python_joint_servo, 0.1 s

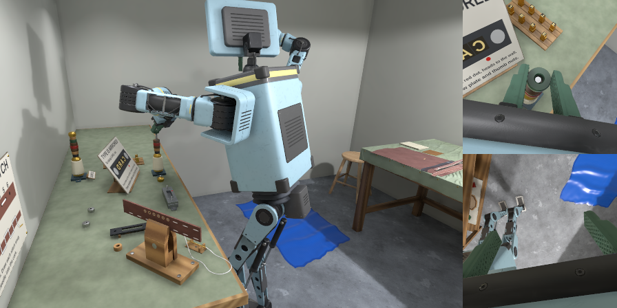R joints 20 131 20 96 135 -105 18, 326 -426 542, 0 0 -100, 0 -100 0, 110. L joints 113 25 -104 108 46 -72 -91, 564 60 246, 71 -6 -71, -10 -100 -1, 30. Torso joints 483. Base. Camera -532 1085 625, 50 -80 -33, -84 -54 2
right.servo_j([0.350, 2.279, 0.349, 1.679, 2.354, -1.832, 0.319])
right.gripper.move(0.110)
left.servo_j([1.968, 0.437, -1.811, 1.883, 0.811, -1.258, -1.595])
left.gripper.move(0.030)
torso.move(0.483)
base.move(0.000, 0.000, 0.000)

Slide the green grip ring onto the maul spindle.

left.servo_j([1.963, 0.437, -1.813, 1.882, 0.806, -1.256, -1.593])
left.gripper.move(0.017)
